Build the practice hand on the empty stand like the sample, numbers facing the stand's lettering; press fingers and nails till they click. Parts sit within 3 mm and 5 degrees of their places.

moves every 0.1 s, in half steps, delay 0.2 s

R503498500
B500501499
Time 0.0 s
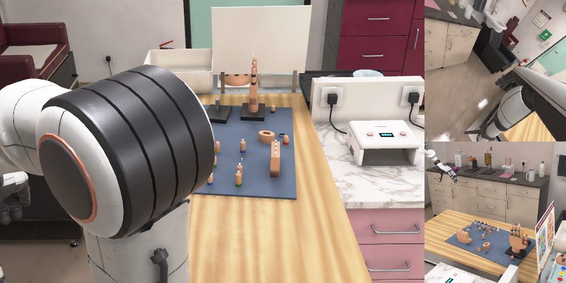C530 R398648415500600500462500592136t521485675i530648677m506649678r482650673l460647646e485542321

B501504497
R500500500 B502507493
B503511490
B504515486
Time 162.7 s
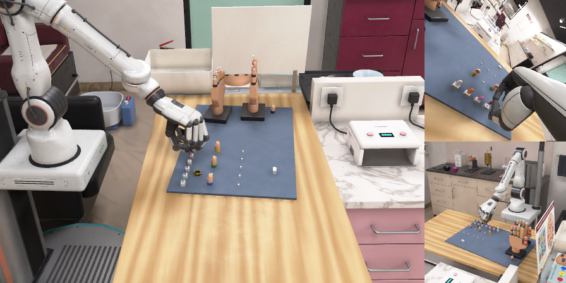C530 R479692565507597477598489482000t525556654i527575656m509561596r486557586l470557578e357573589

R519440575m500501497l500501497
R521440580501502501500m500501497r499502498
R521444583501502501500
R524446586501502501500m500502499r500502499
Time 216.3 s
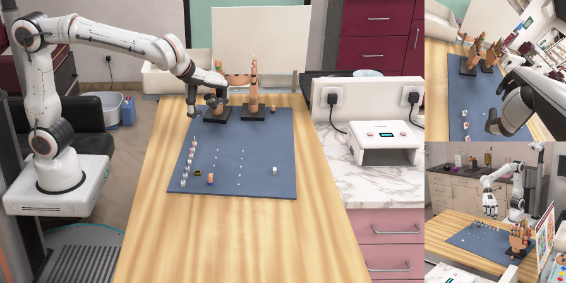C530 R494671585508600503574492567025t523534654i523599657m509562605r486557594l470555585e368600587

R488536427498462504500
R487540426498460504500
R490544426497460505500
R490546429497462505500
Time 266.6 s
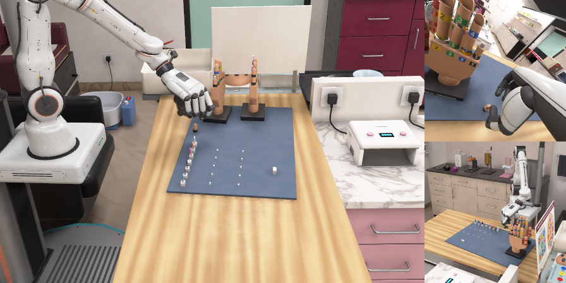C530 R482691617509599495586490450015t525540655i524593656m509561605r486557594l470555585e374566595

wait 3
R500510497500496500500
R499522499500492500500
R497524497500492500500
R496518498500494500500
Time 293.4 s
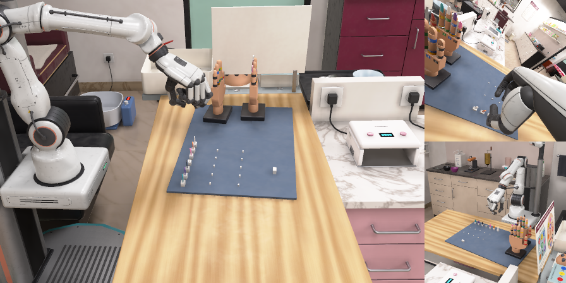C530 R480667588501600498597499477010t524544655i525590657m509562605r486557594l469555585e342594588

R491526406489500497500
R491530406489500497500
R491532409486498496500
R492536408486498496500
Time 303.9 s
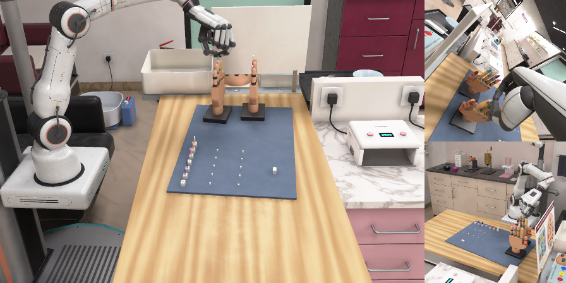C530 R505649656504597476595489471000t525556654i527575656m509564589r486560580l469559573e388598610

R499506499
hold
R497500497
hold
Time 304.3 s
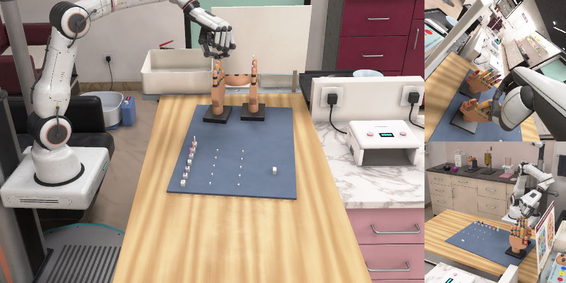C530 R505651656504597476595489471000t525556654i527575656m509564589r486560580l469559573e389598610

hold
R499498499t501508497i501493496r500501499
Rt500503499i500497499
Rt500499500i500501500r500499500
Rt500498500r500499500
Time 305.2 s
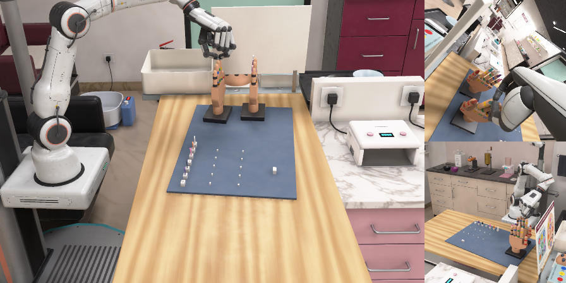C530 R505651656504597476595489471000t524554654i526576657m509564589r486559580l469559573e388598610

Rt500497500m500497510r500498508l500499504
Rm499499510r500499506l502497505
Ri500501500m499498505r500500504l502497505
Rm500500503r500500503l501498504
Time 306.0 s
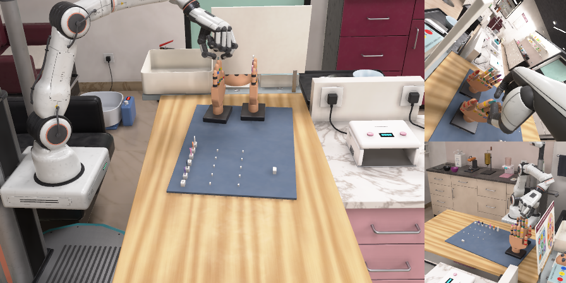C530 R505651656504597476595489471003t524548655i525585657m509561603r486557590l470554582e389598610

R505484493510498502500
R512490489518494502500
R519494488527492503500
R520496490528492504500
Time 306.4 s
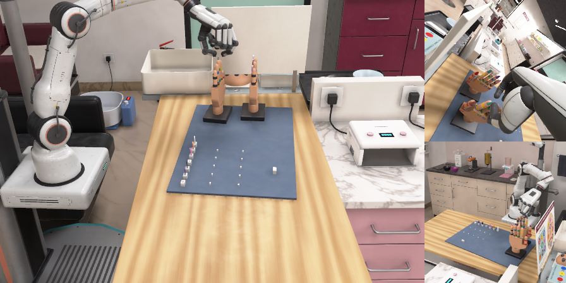C530 R505648656503598479595491471003t524548655i526585657m509561605r486557593l470555584e389598610

R518498490524494503500
R510504493514496501500
R500510497
R500508506497500500500
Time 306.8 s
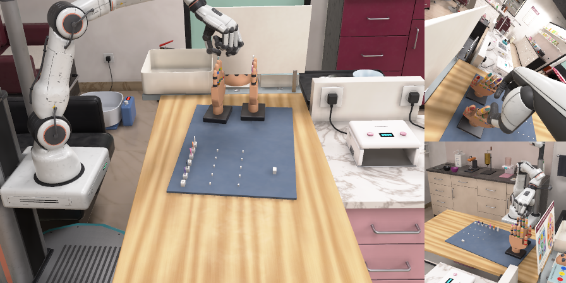C530 R510648655501600498597499475003t524548655i526585657m509561605r486557593l470555584e388596605

R499506511493500501500
R499512511491500502500
R497518505493500501500
R494526503t500499502
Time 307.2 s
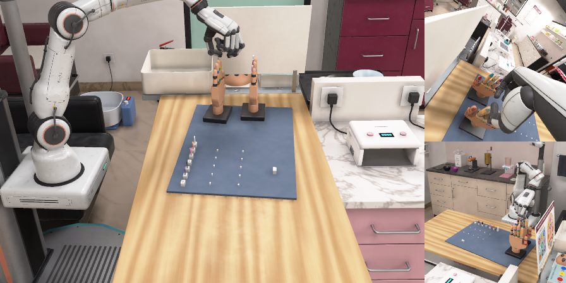C530 R510649656500600497597500476003t524549654i526585657m509561605r486557593l470555584e389597606

R494530500t500498503
R496528498t500496505
Rt500493506
R501516499t500492507
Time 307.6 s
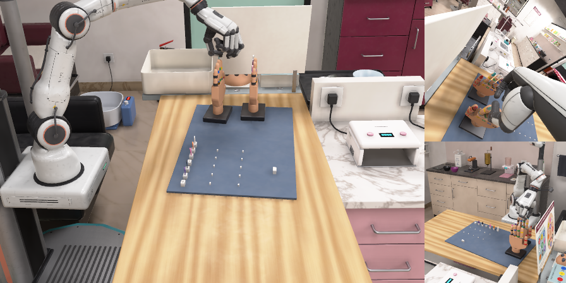C530 R510651657500600495597499476000t524553651i526585657m509561605r486557593l470555584e390597607

R504506496t500491508
R505500490500500500500t500491507
R502496485504500499500t500492506
R499492484509500498500
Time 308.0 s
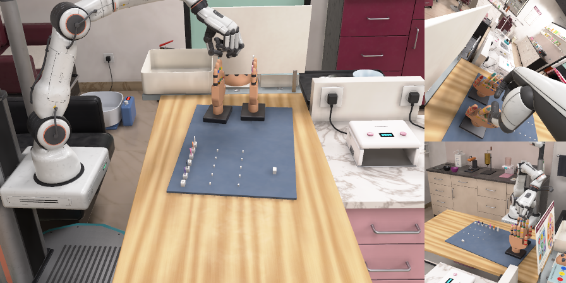C530 R510650657499600495597500476001t524550654i526585657m509561605r486557593l470555584e390598607

R498486486507500496500t500497502
Rt500499500
R497494494t500504497
Rt500505496
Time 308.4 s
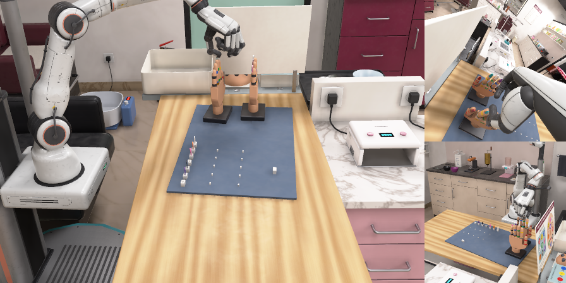C530 R511648655500600500597500476009t524543659i526585657m509561605r486557593l470555584e388597605

hold
hold
R497488497t500498499i499502500
R497482494
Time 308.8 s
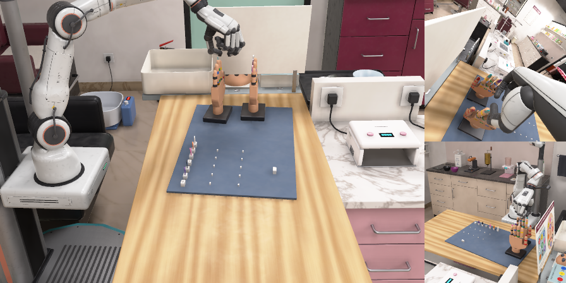C530 R511648655501600500597499476004t524548655i526585657m509561605r486557593l470555584e388596604

R493484480
R485492462497500500500
R476502443496500498500
R471512429494500500500
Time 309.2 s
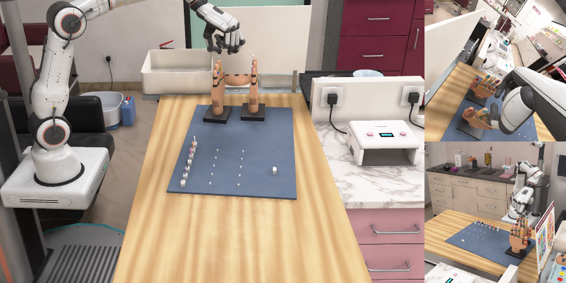C530 R510645653501600499597499476007t524546654i525587657m509562605r486557593l470555584e387596604

R468522416494498500500
R465528407493498498500
R465532405493500498500
R464536406492500500500
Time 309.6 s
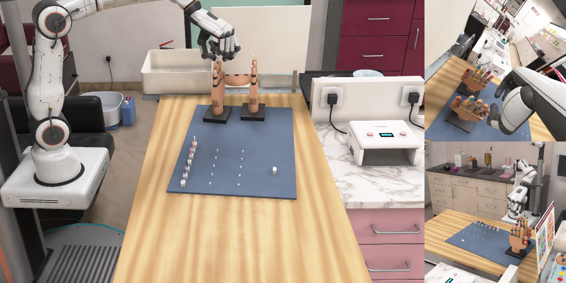C530 R505648639501600496597498477007t524546654i525587657m509562605r486557593l470555584e377593596

R464538409490498498500
R467540409490498498500
R467542409490500498500
R466544412492500500500
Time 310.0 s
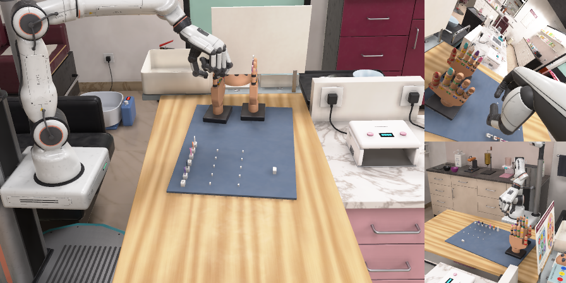C530 R497656618503600491597495478007t524546654i525587657m509562605r486557593l470555584e364591589

R468546413492500500500
R468550413490500498500
R468554416492498497500
R469556418492498497500
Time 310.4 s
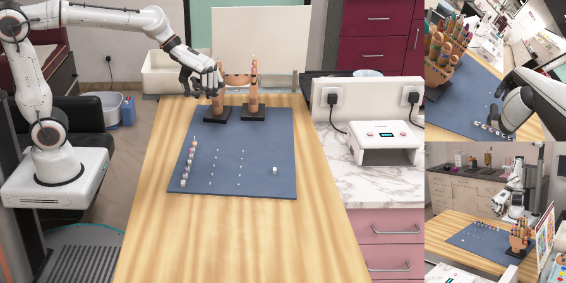C530 R490666598504599485598493479007t524546654i525587657m509562605r486557593l470555584e353592586

R472558423493500498500
R477556435493500498500
R481554449493500498500
R486546467494500500500
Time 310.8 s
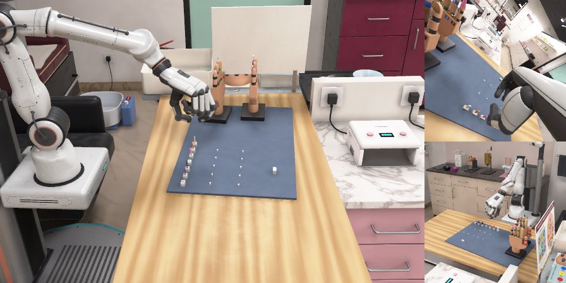C530 R483678581506598481598490481007t524546654i525587657m509562605r486557593l470555584e345593587

R492534483
R497522494
R500510497
hold
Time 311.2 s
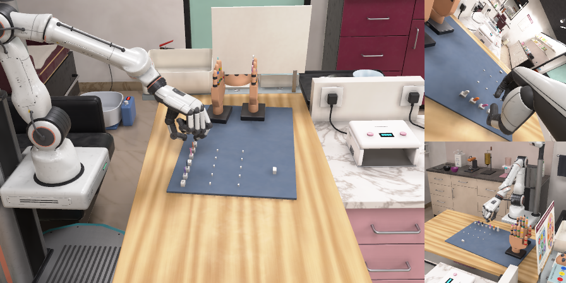C530 R480688573507597478598489482007t524546654i525587657m509562605r486557593l470555584e344593589

R499498499499500499500
hold
hold
hold
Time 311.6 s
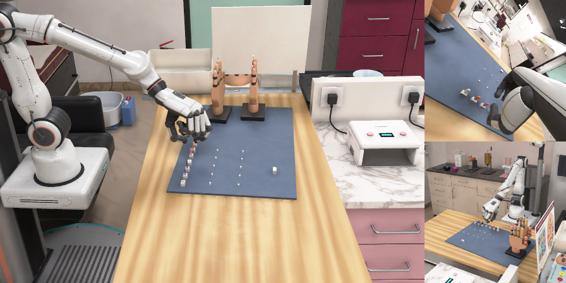C530 R480690572507597477598489482007t524546654i525587657m509562605r486557593l470555584e345593589

hold
R500500500
R500502500
R500510500
R500520500
R499524499
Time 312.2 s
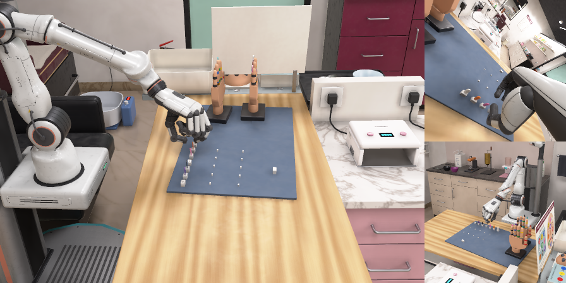C530 R480690572507597477598488482007t524546654i525587657m509562605r486557593l470555584e345593589

R499524499
R499520499
R500514500
R500506500
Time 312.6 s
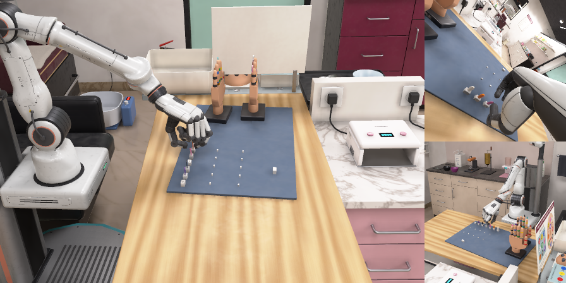C530 R480695572507597477598489482007t524546654i525587657m509562605r486557593l470555584e347593589

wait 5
R500500500
hold
hold
hold
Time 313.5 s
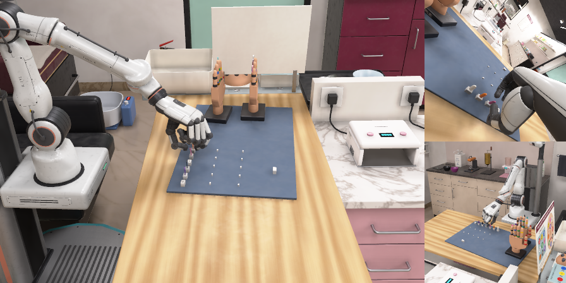C530 R480697573507597477598488482007t524546654i525587657m509562605r486557593l470555584e348592589

Rt500506500i501495500
hold
Ri501494500
Rt500503500i500494499
Ri500494499
Rt500503500i501495500
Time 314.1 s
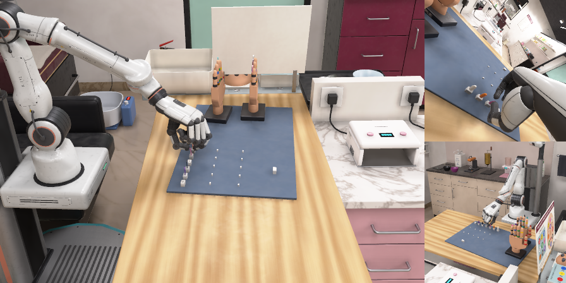C530 R480697573507597477598488482000t524551654i526582657m509562605r486557593l470555584e348592589

Rt500503500i501495500
Rt500504500
R500496500t500500499i500499500
R500488500t500503497i500496497m500500499r500501499l501500499
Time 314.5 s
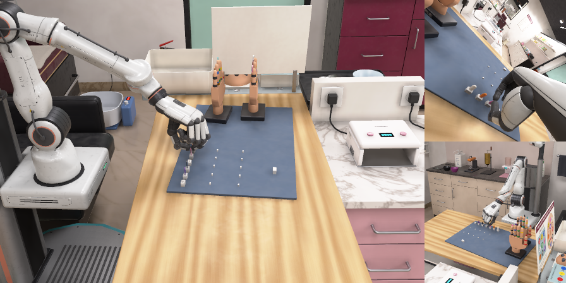C530 R480697573507597477598488482000t524554655i527576657m509561605r486557593l470555584e348592589

R501474501t501508496i501492495m500500495r500500496l501501496
R501460504t502510495i502490494r500500496
R503448516500502500500m500500495r500500496l501501496
R508438533t501510496i502490495m500500496r500500496l501501497
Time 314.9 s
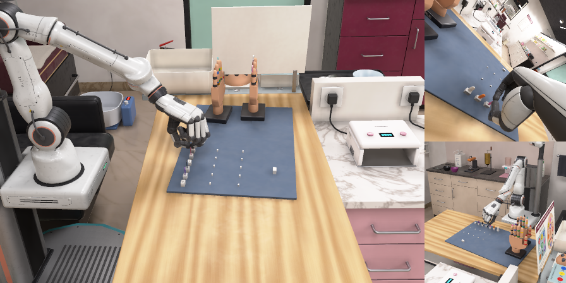C530 R480694573507597477598488482000t524555654i527574656m509561603r486557592l470556583e347593589

R516432550501504501500m500500496r500500496l500501497
R519432563501504501500m500500496r500501496l500501497
R522434572500504503500m500500496r500501496l500501497
R523438576499504501500m500500496r499501496l500501497
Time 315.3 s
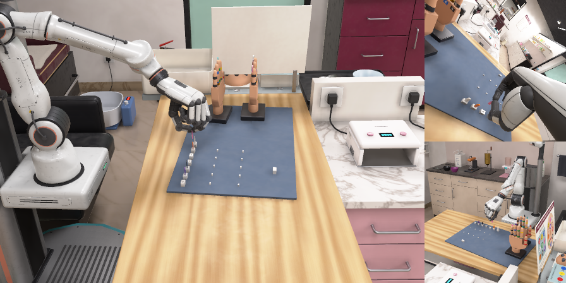C530 R482681579507597477597488480000t525555654i527574656m509562597r486557586l470557578e345593587

R524442578500504500500m500501496r499501497l500501497
R524444581501504501500
R524448581501504501500m500502498r500502498l500501498
R525450585501504501500
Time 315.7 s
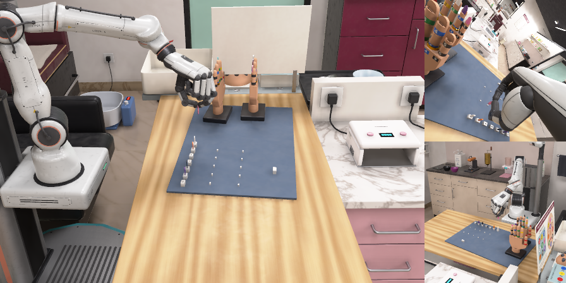C530 R487667596506597476597488477000t525556654i527574657m509562591r486558581l469559574e351592585

R525452585
R525454585500504500500r499502499
R525456582501504499500
R523462576503502500500
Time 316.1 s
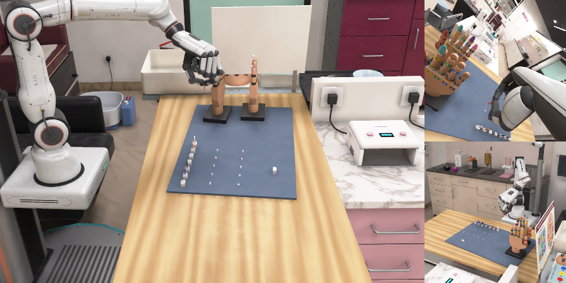C530 R493656614504597476596489474000t525556654i527574657m509564589r486560580l469560572e363591589

R518468565501502501500
R516474553
R511484539501502499500
R507492523
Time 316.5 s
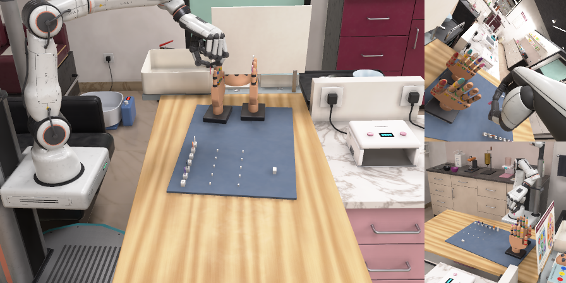C530 R498648631504597476595489471000t525556654i527574657m509564589r485561579l469560572e374592596

R505496512
hold
hold
hold
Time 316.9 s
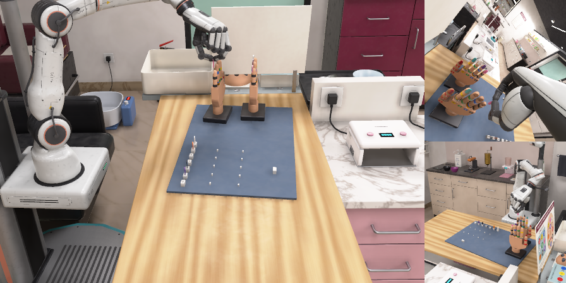C530 R500646638504597476595489470000t525556654i527574657m509564589r485561579l469560572e379593600

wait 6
R497498497
hold
hold
hold
R496506501499498501500
R494514503
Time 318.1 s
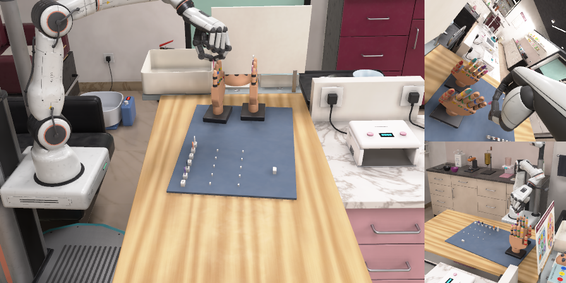C530 R500646638504597476595489470000t525556654i527574657m509564589r485561579l469560572e379593600

R496516501
R499514499
R499512499
R500512497
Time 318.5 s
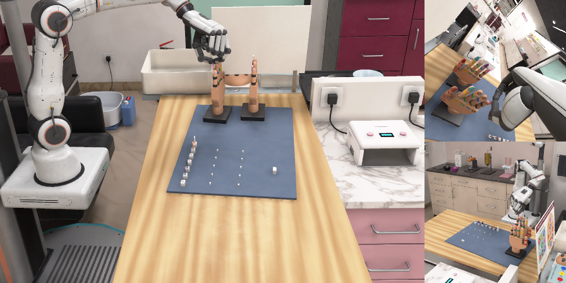C530 R500649639504597475595489471000t525556654i527574657m509564589r485561579l469560572e379593600

R502510496
R502508496
R500506497
R499506499
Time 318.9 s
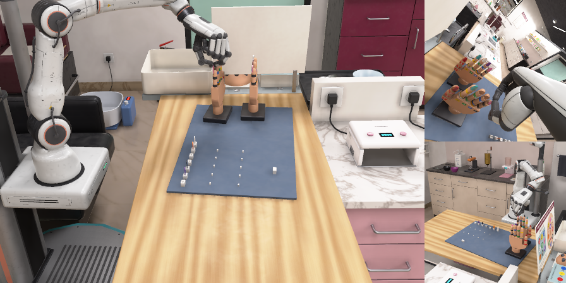C530 R500652638503597475595489471000t525556654i527574657m509564589r485561579l469560572e379593600

R499506499
R499506499
hold
R497500497
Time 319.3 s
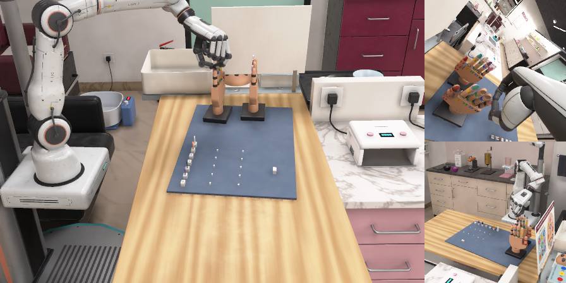C530 R500654639503597475595489471000t525556654i527574657m509564589r485561579l469560572e379593600

hold
hold
Rt501507497i501492496
Rt500502499i500497499
R499498499t500499500i500501500
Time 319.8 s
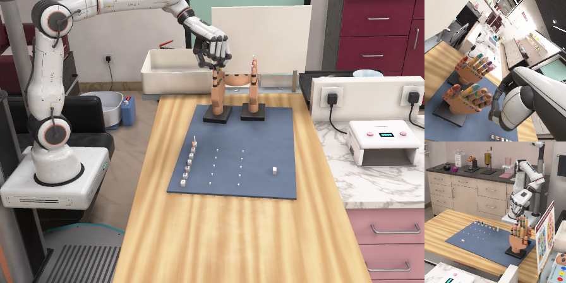C530 R500654639504597475595489471000t524556654i527574657m509564589r485561579l469560572e379593600

Rt500499500
Rt500498500i500502500
Rt500498500i500502500
Rt500494500i499508500m500499502r500499502l500499502
